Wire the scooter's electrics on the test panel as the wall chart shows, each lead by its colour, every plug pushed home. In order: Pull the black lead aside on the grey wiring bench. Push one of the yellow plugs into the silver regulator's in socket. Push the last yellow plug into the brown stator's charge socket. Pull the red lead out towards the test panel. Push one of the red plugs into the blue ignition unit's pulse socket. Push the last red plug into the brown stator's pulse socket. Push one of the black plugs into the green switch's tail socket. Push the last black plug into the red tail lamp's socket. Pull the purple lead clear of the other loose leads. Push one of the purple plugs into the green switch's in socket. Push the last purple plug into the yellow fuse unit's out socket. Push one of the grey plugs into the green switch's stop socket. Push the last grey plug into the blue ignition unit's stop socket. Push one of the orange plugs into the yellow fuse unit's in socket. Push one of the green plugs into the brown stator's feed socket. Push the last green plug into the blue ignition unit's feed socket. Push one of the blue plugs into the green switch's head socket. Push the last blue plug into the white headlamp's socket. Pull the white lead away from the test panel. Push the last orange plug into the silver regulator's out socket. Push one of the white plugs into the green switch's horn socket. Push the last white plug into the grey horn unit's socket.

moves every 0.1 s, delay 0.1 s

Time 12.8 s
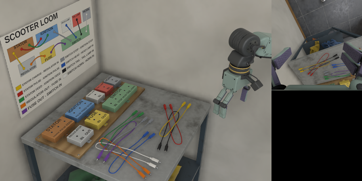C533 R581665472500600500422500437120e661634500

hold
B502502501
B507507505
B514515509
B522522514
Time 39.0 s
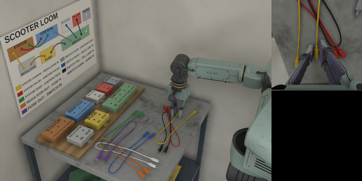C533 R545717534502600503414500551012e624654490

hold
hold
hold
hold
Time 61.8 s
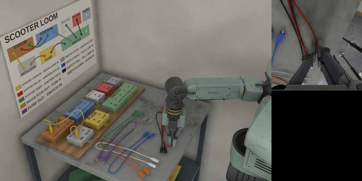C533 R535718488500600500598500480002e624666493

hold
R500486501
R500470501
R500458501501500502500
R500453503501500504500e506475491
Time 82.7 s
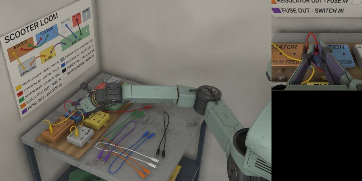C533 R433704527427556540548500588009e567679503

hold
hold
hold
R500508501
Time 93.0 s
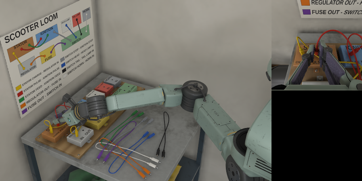C533 R420703504428556540548500588010e553672499

R499516501
R500517501
R500517501
hold
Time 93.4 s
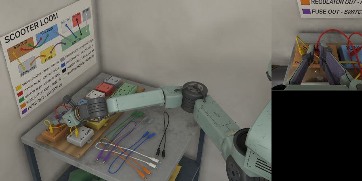C533 R420704504427555540548500588011e553673499

hold
hold
R500508500
R500502500498500497510
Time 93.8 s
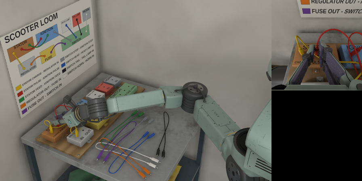C533 R420704505427555540548500588010e553673499

R500500500499500498506
hold
hold
hold
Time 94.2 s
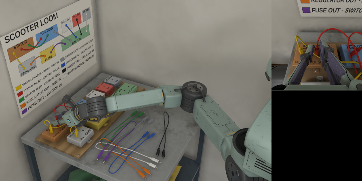C533 R420704504428557540548500588016e553672499

hold
R497501502496500493504
R495501504493500487500
R494500504492500485500
R495500503492500486500
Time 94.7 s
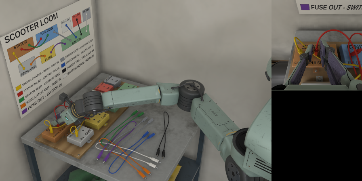C533 R419705505434566537548500588020e549669497

R496499501494500491500
R499500500
hold
hold
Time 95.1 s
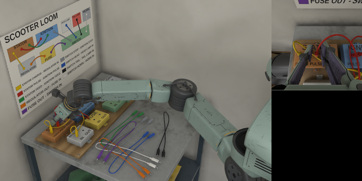C533 R417705506444577531548500588020e542666493

hold
R500502500
R500503500
R500503500
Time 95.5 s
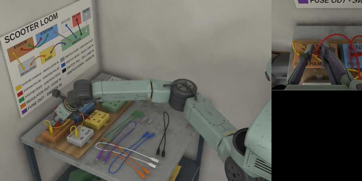C533 R417705506444577531548500588020e542666494

R500503500
R500503500
R500500500
hold
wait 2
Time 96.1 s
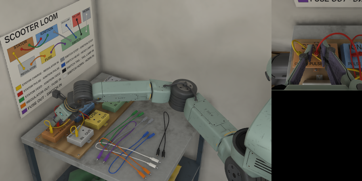C533 R417706506444577531548500588020e542667494

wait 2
R503500498
R506500496501500500500
R508500496
R508500496
R508500496
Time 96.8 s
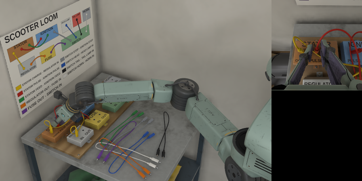C533 R420706505444576532548499588020e544666495

R508500496
R508500495
R506500496
R504500498
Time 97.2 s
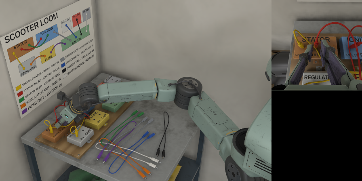C533 R423706503444576532548499588020e547666496

hold
hold
hold
R502498499500495496494
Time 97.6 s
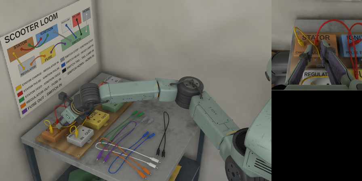C533 R424706503444576532548499588020e548666496

R504495500500490492500
R504494501501488490500
R503496501501487489500
R502497501501487489500
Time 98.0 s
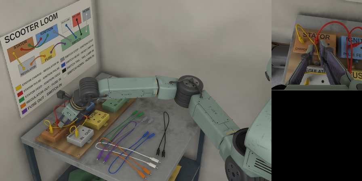C533 R426704503448582526537494593014e547664496

R502497502501487488500
R502497503501487488500
R502498503501487489500
R502499504501487489500
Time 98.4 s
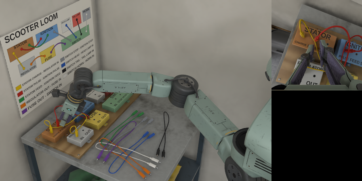C533 R426703504459590517516488598014e541661492

R501499504501487488500
R501499503501486488500
R501500503502487489500
R501500505502487489500
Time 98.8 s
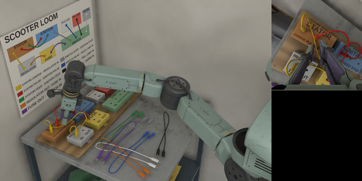C533 R427702505472595511493486599014e533660487

R500500504501487488500
R500500504501487488500
R500500504502487489500
R501500503502492494500
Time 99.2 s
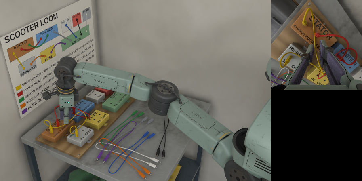C533 R427702507487599509471488595014e521659477

hold
hold
hold
R500502497
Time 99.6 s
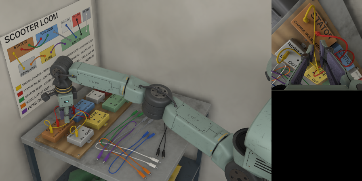C533 R428702508492599510464488593014e517659473

R501504495
R501507496
R500509498
R500508500
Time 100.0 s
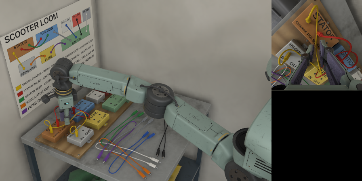C533 R428704506491599510464488593014e518659475

R500506500
hold
hold
R500500500499500500485
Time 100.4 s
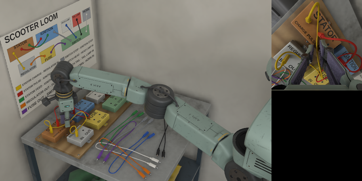C533 R428707506492599510464488593014e519661476

hold
hold
hold
hold
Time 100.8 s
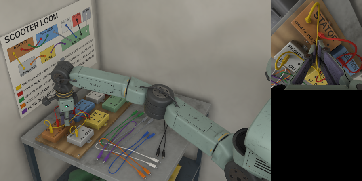C533 R428707506492599509464489593002e519661476

hold
R500500499500502500500
R501500497500504500500
R501500495500505500500
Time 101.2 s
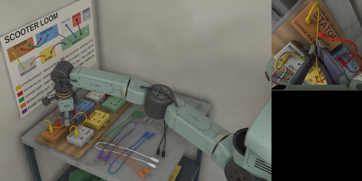C533 R428707506492599509465489593002e519661476

R501500494500506500500
R501500494499507500500
R501500494499507501500
R502500495499507501500
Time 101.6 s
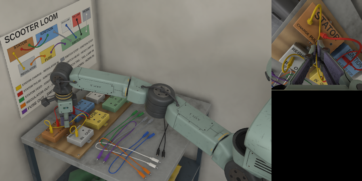C533 R428707504492599510474489596002e520660477

R503500495499507500500
R502499494499507500500
R501500494499507501500
R502500495500507501500
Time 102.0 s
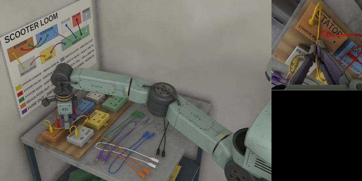C533 R429707501492599509485490598002e521660478

R502500495500508500500
R502500495499507500500
R502500494499506501500
R502500495499506501500
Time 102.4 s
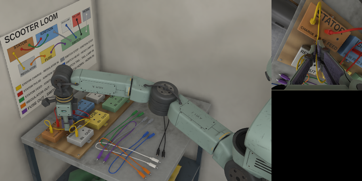C533 R430707499493599509496490599002e523660479

R501500496499505500500
R501500498
hold
hold
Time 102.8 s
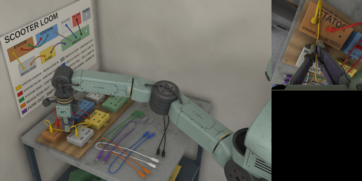C533 R430707497493599509502491600002e524660480

hold
R500498500
R500496500500500500518
R500496500
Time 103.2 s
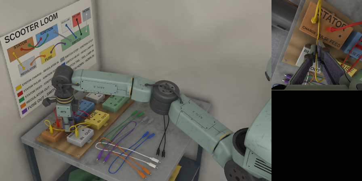C533 R431706497493599509502491600002e524660480

hold
hold
hold
hold
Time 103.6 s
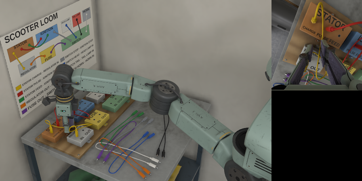C533 R431705497493599509502491600020e524659480

R499499500
R499494500
R500488500500500501500
R501485500501502505500
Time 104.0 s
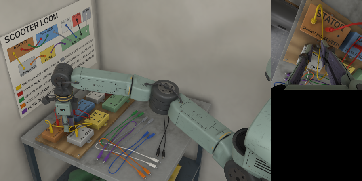C533 R430704497492599509502491600020e523659479

R501486501502504509500
R499488502503506513500
R498492502503507515500
R497495502502508516500
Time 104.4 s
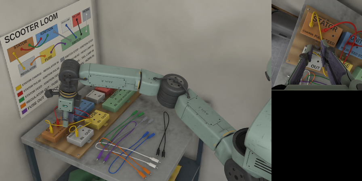C533 R430698498478597513511489599020e531656485

R496497503502508516500
R496498504503507516500
R496500504503507516500
R496501504502508516500
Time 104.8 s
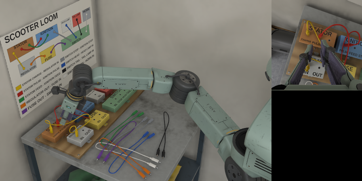C533 R429697499457588521525489596020e542656492

R495502503502507516500
R495502503503507516500
R496503503503508516500
R495503503503507516500
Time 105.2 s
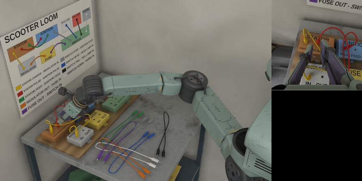C533 R426697500441575530538493592020e551659496

R494504503503507516500
R494506504502506513500
R493506504502504509500
R496503503501502505500
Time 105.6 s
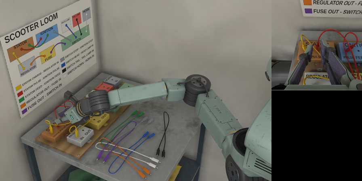C533 R424700502430560539548499588020e555665499

hold
hold
hold
R496503502
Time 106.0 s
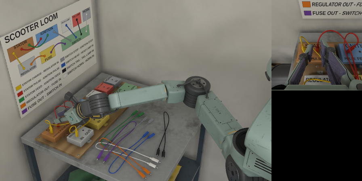C533 R423700502428557540549500587020e555667499

R493506505
R491508506
R492506504
R496503502
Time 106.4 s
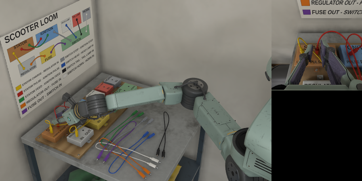C533 R420702504428558540549500587020e553668499

hold
hold
R500500500500500500480
hold
hold
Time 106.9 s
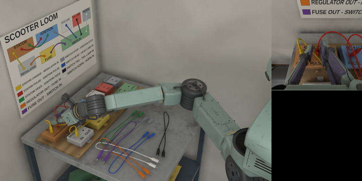C533 R420703505428557540549500587019e552669498

hold
hold
hold
hold
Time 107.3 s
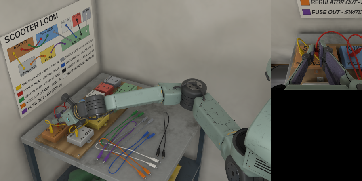C533 R420703505428557540549500587011e552669498

R500503500
R501506500
R501509499
R501513499
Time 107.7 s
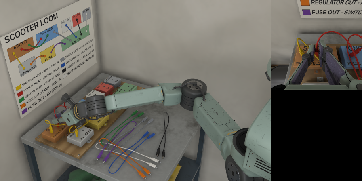C533 R420703505428557540549500587010e552670498

R501515499
R501517499
R501518499
hold
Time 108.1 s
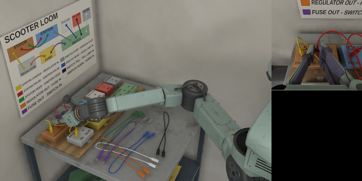C533 R420704504427555541548500588011e553671499

hold
hold
R501508499
R501502499498500497510
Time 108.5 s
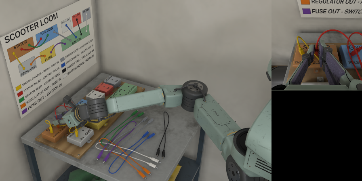C533 R420704504427555541548500588010e553671499

R501500499498500497507
hold
hold
R500500500500500500500
